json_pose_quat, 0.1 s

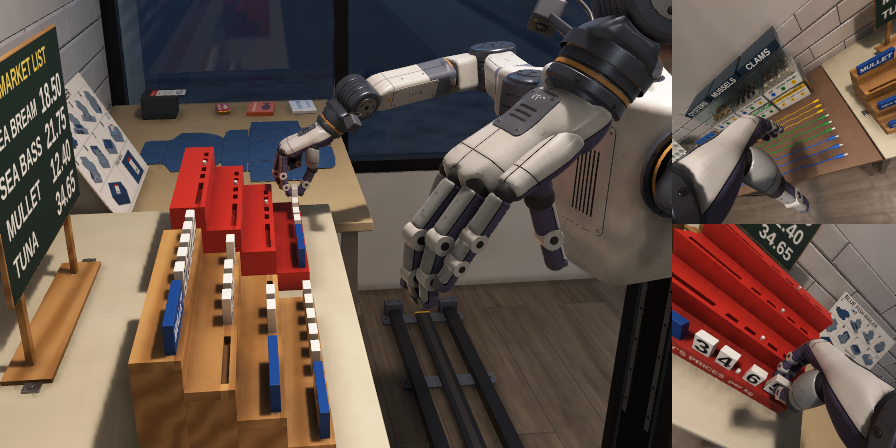R 409 -519 81, 13 -3 -99, 97 -20 14, 7, tips 15 35 124, 24 57 125, 6 57 126, -11 43 56, -22 41 51. L 511 433 365, 0 0 -100, -100 0 0, 96, tips 15 12 123, 21 -106 124, 4 -106 125, -13 -107 122, -28 -104 102. Camera 778 891 620, -28 -88 -39, -95 31 -1
{"right": {"position": [0.409, -0.519, 0.081], "rotation": [0.052, 0.774, 0.629, 0.044], "gripper": 0.007, "thumb": [0.015, 0.035, 0.124], "index": [0.024, 0.057, 0.125], "middle": [0.006, 0.057, 0.126], "ring": [-0.011, 0.043, 0.056], "little": [-0.022, 0.041, 0.051]}, "left": {"position": [0.511, 0.433, 0.365], "rotation": [0.001, 0.707, -0.707, 0.000], "gripper": 0.096, "thumb": [0.015, 0.012, 0.123], "index": [0.021, -0.106, 0.124], "middle": [0.004, -0.106, 0.125], "ring": [-0.013, -0.107, 0.122], "little": [-0.028, -0.104, 0.102]}}

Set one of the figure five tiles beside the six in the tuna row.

{"right": {"position": [0.410, -0.519, 0.077], "rotation": [0.048, 0.775, 0.629, 0.040], "gripper": 0.000, "thumb": [0.017, 0.049, 0.120], "index": [0.022, 0.049, 0.123], "middle": [0.005, 0.050, 0.122], "ring": [-0.011, 0.044, 0.055]}}
